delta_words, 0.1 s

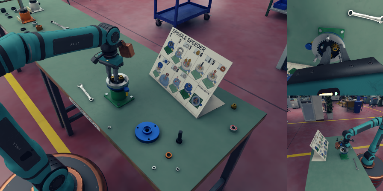R -156 655 882, 0 100 0, -85 0 53, 28. Camera 789, 0 66 75, 100 1 0

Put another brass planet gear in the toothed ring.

R up 2 tipaway 0
